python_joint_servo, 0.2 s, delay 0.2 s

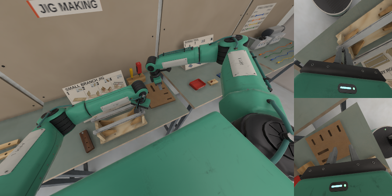R joints 94 49 -114 99 82 -87 -19, 568 -358 217, -11 -32 -94, -94 35 0, 38. L joints 66 -1 -87 90 -115 93 -135, 458 -152 178, 0 0 -100, 71 71 0, 10. Torso joints 761. Base. Camera 124 -35 765, 55 -27 -79, -43 -90 0
right.servo_j([1.638, 0.851, -1.994, 1.721, 1.434, -1.520, -0.325])
right.gripper.move(0.038)
left.servo_j([1.146, -0.025, -1.522, 1.565, -2.000, 1.620, -2.357])
left.gripper.move(0.010)
torso.move(0.761)
base.move(0.000, 0.000, 0.000)

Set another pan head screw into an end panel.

left.servo_j([1.144, -0.024, -1.525, 1.564, -2.002, 1.616, -2.358])
left.gripper.move(0.000)
